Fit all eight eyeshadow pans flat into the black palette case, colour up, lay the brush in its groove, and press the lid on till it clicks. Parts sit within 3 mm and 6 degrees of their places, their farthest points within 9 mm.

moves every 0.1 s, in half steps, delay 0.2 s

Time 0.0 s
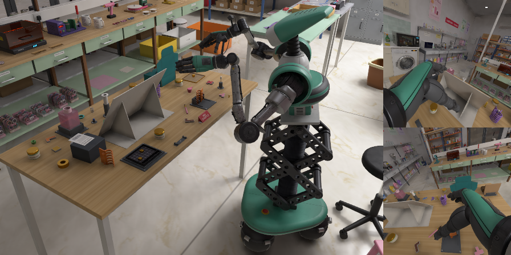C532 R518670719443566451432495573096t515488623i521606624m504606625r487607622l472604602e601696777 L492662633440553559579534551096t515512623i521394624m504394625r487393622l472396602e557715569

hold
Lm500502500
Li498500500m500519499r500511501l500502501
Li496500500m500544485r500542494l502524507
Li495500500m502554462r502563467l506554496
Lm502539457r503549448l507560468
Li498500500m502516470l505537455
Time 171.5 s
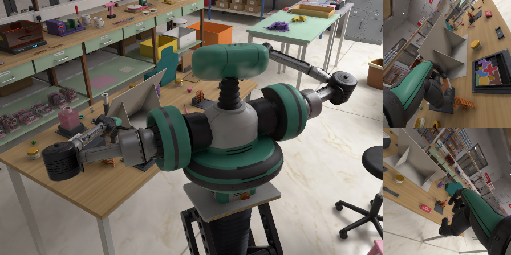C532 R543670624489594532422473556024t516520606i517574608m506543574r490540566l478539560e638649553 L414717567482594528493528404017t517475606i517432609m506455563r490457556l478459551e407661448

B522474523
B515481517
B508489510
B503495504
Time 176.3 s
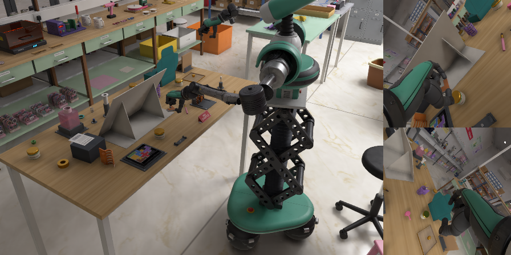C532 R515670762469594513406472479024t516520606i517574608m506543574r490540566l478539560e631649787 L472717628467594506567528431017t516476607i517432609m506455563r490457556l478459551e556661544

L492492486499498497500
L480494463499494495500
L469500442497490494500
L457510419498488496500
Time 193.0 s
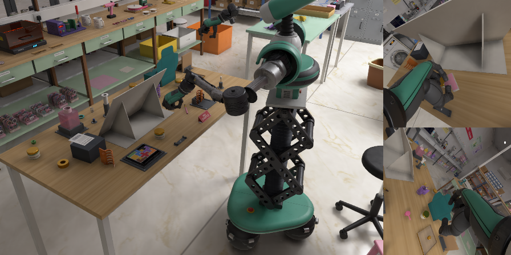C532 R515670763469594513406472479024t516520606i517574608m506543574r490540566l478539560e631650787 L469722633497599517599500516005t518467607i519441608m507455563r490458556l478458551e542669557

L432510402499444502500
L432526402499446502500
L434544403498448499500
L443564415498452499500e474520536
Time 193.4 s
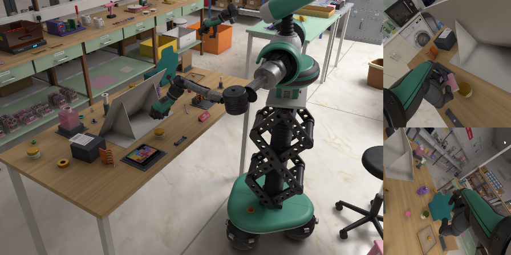C532 R515670763469594513406472479024t516520606i517574608m506543574r490540566l478539560e631649787 L455723611491598515584500554005t518467607i519441608m507455563r490458556l478458551e541668557

L453576430499460502500
L467574453499474502500
L483566474499484502500
L494548490
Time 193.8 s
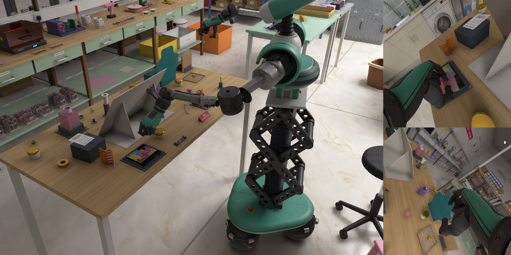C532 R515670763469594513406472479024t516520606i517574608m506543574r490540566l478539560e631650787 L442736593487599511560499580005t518467607i519441608m507455563r490458556l478458551e536672564

L499530497
L499514502
L501506503
hold
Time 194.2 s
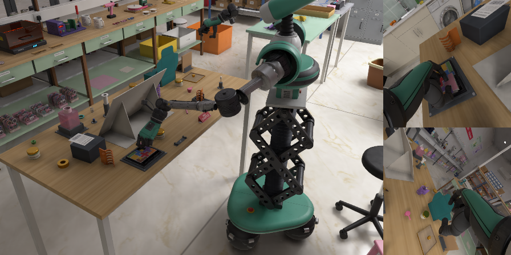C532 R515670763469594513406472479024t516520606i517574608m506543574r490540566l478539560e631650787 L440746588486599510554500584005t518467607i519441608m507455563r490458556l478458551e535677568

hold
hold
L498500499499498506500
L497504501500496516500
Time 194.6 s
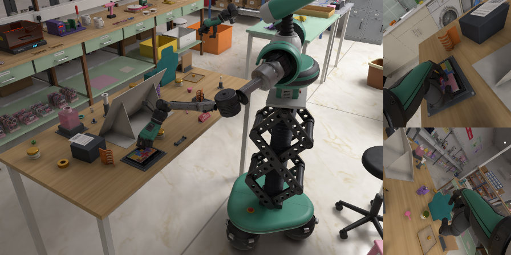C532 R515670763469594513406472479024t516520606i517574608m506543574r490540566l478539560e631650787 L440747589486598510554500584005t518467607i519441608m507455563r490458556l478458551e535677568

L497506501500496523500
L497508501498496527500
L497508501497496524500
L497508501497498517500
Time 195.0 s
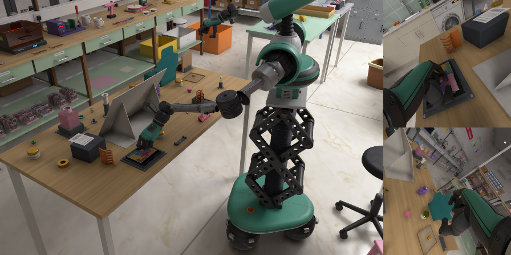C532 R515670763469594513406472479024t516520606i517574608m506543574r490540566l478539560e631650787 L439748589473596508552507585005t518467607i519441608m507455563r490458556l478458551e536678567

L499506502499500509500
L500506500
L501506498
L500504500
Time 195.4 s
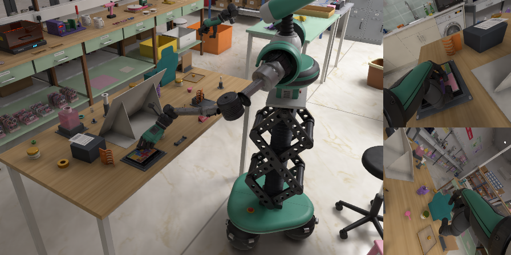C532 R515670763469594513406472479024t516520606i517574608m506543574r490540566l478539560e631650787 L438750589463593507550513586005t518467607i519441608m507455563r490458556l478458551e538680566

hold
hold
hold
hold
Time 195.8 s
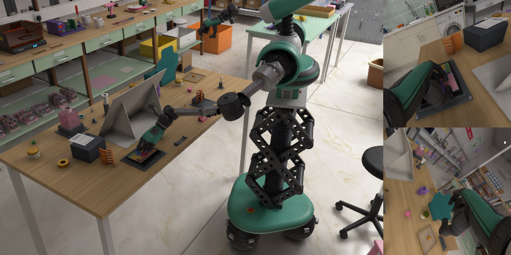C532 R515670763469594513406472479024t516520606i517574608m506543574r490540566l478539560e631650787 L438750589463593507550513586005t518467606i519441609m507455563r490458556l478458551e538680567

hold
hold
L499500502
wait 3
L502500501
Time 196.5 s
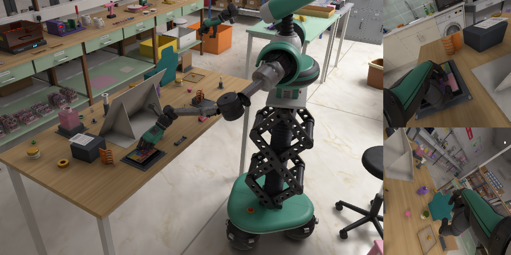C532 R515670763469594513406472479024t516520606i517574608m506543574r490540566l478539560e631650787 L438750589463593507550513586005t518467606i519441609m507455563r490458556l478458551e538680567

L504500500
L504498500499502497500
L504498500501502494500
L503500499503500490500
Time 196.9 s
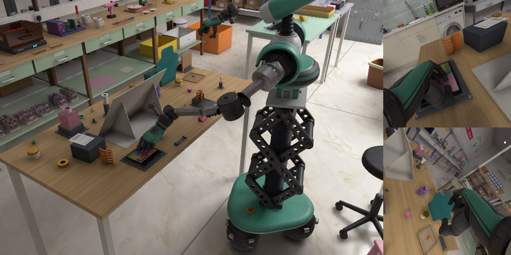C532 R515670763469594513406472479024t516520606i517574608m506543574r490540566l478539560e631650787 L438750589463593507550513586005t518467606i519441609m507455563r490458556l478458551e538680567

L501500498504500489500
L500498500503500490500
hold
hold
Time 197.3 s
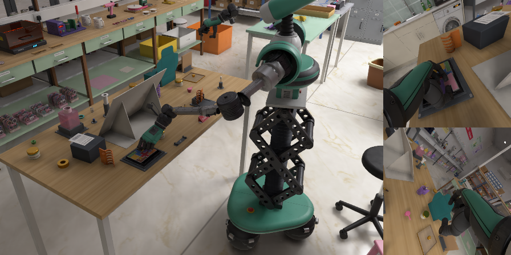C532 R515670763469594513406472479024t516520606i517574608m506543574r490540566l478539560e631650787 L439750589470595509551508586005t518467607i519441609m507455563r490458556l478458551e537680567

hold
L500500500501502491500
L497500501500506481500
L497498501499506478500
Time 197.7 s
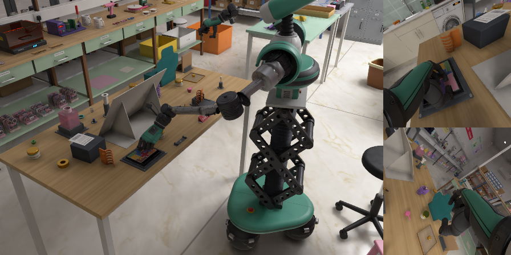C532 R515670763469594513406472479024t516520606i517574608m506543574r490540566l478539560e631650787 L439750589472595510551506586005t518467607i519441609m507455563r490458556l478458551e537680567

L497498501499504478500
L497500501498502480500
L497500501497502485500
L500504500e490494513
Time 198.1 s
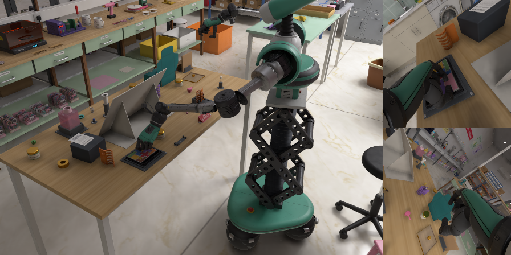C532 R515670763469594513406472479024t516520606i517574608m506543574r490540566l478539560e631650787 L439751589488599510555498584005t518467607i519441609m507455563r490458556l478458551e534679570

L500508500
L502508501
R500500500 L500500500
hold
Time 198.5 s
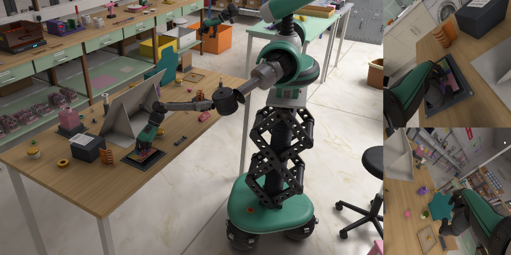C532 R515670763469594513406472479024t516520606i517574608m506543574r490540566l478539560e631649787 L439751589492599509555497583005t518468607i519441608m507455563r490458556l478458551e532678573

L500500500
R500498500
hold
hold
Lt500495498i501508496r500499500
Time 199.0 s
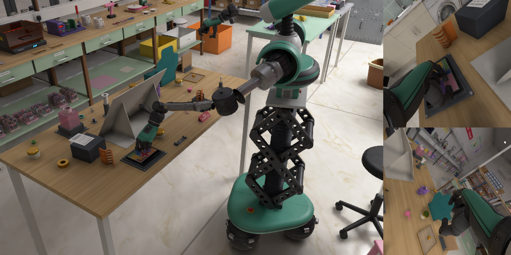C532 R515670763469594513406472479024t516520606i517574608m506543574r490540566l478539560e631649787 L439751589492599509555497583005t518468607i519441608m507455563r490458556l478458551e532678573

Lt500498499i500503498
Lt500501500i500499500r500501500
Lr500501500
Lt500502500i500498500
Lt500503500i500497500
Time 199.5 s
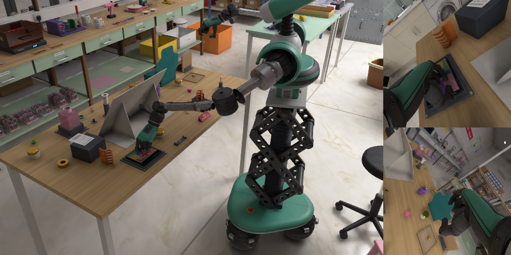C532 R515669763469594513406472479024t516520606i517574608m506543574r490540566l478539560e631649787 L439751589492599509555496583005t518468607i519440608m507455563r490457556l478458551e532678573

Lt500505500i500494500m500500501
Lt500502500i499494500m500501505r500501502l500501501
Li498495500m500501506r500501506l500502505
Lt499499500i498497500m500500506r500501505l500501504
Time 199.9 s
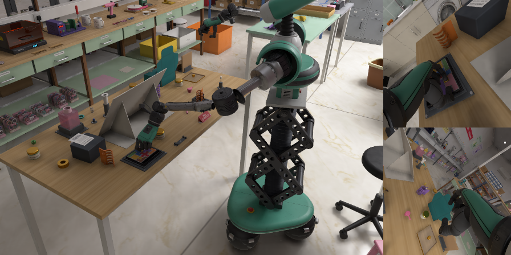C532 R515669763469594513406472479024t516520606i517574608m506543574r490540566l478539560e631649787 L439751589492599509555496583010t518471607i519437608m507455563r490458556l478458551e532678573

Lm500500506l501501506
L500498500m500501505r500500502
Lr500500502l501501504
L502488501i500501500r500500502l500500502
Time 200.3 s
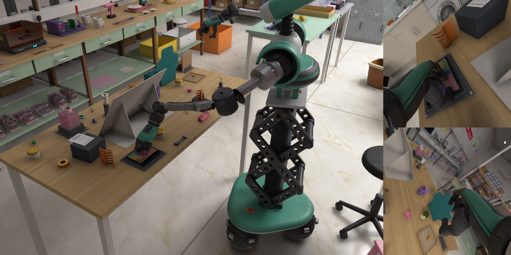C532 R515669763469594513406472479024t516520606i517574608m506543574r490540566l478539560e631649787 L439751589492599509555497583013t517472607i517433608m507456571r490459561l478460556e532678573

L502476504i500502500m500500501r500500502
L509452517498504503500r500500502
L518432536496508507500
L531430565492514514500r500500501
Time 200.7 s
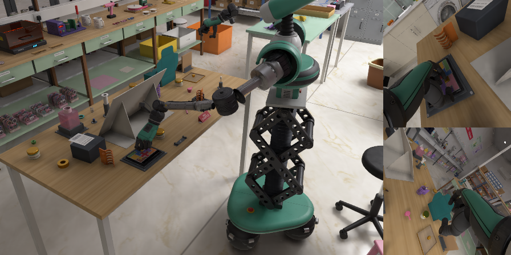C532 R515670763469594513406472479024t516520606i517574608m506543574r490540566l478539560e631649787 L439749589492599509555497583012t517472607i517433608m507457574r490459564l479461559e533677572

L543442588490518522500
L554466606489522526500t500501500e507498488
L557486612492524525500e502508501
L556498614494524522500e496516514
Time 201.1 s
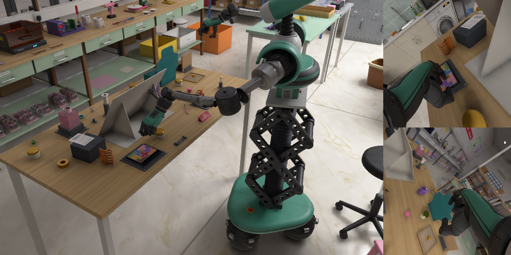C532 R515669763469594513406472479024t516520606i517574608m506543574r490540566l478539560e631649787 L445735602483598505562507578011t517472607i517434608m507457574r490459566l479461560e535674567

L556502614498524515500e493520524
L554502613499526509500e490518529
L554500613501526503500e486518536
L552498612500526500500e483518541
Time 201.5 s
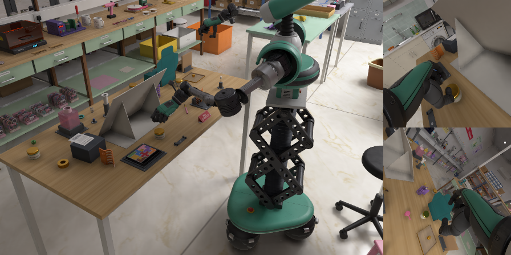C532 R515669763469594513406472479024t516520606i517574608m506543574r490540566l478539560e631649787 L456733626468595505572522565012t517472607i517434608m507457574r490459566l479461560e535677569

L552500612501526498500e482518545
L552498612501526498500e482516550
L553498610500526496500e484514555
L550502611497526489500e482514566
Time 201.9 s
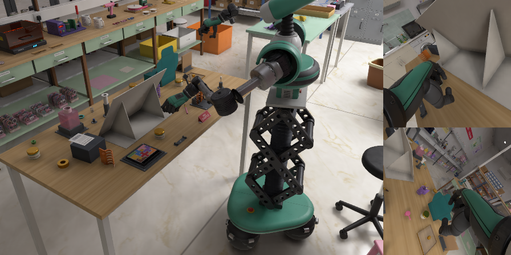C532 R515670763469594513406473479024t516520606i517574608m506543574r490540566l478539560e631649787 L467733650468594511583523550012t517472607i517434608m507457574r490459566l479461560e531681578

L548506612492526482500e482510578
L545522608486526476500e483510588
L542538602483524474500e491510594
L534554580482518475500e499514588
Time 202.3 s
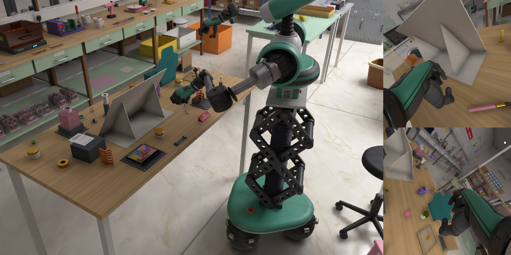C532 R515669763469594513406472479024t516520606i517574608m506543574r490540566l478539560e631649787 L478734674478597513593517533012t517472607i517434608m507457574r490459566l479461560e527684592

L522556557484512479500e505512570
L512548530490508485500
L506532510495504492500
L500518500
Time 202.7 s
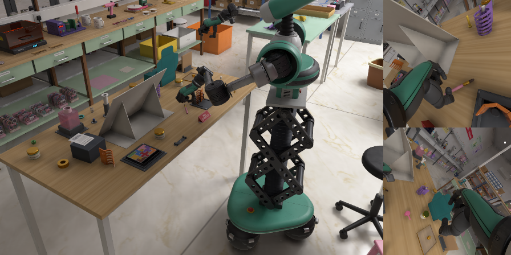C532 R515670763469594513406472479024t516520606i517574608m506543574r490540566l478539560e631649787 L486744691497600503598503519012t517472607i517434608m507457574r490459566l479461560e526686610

hold
L500502500
hold
hold
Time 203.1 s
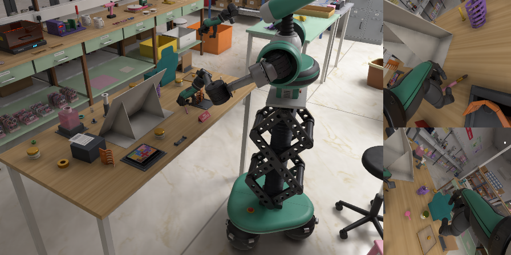C532 R515669763469594513406472479024t516520606i517574608m506543574r490540566l478539560e631649787 L486749693500600500599500517012t517472607i517434608m507457574r490459566l479461560e527688613

hold
L498502499
L497508498
L497516498
L498522499
L498524499
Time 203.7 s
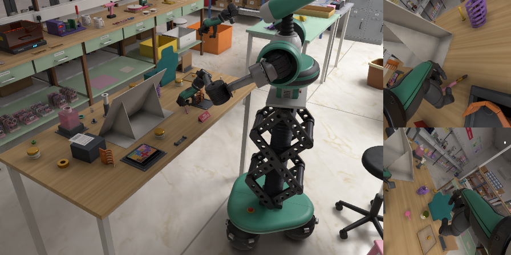C532 R515669763469594513406472479024t516520606i517574608m506543574r490540566l478539560e631649787 L486750692500600500599500517012t517472607i517434608m507457574r490459566l479461560e527688613

L498524499
L500518500
L500512500
hold
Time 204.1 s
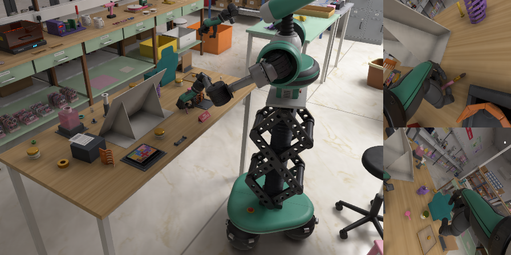C532 R515670763469594513406472479024t516520606i517574608m506543574r490540566l478539560e631649787 L486755692500600500599500517012t517472607i517434608m507457574r490459566l479461560e529690614

hold
hold
L502496501i500499501
L502490501t500497500i500502501
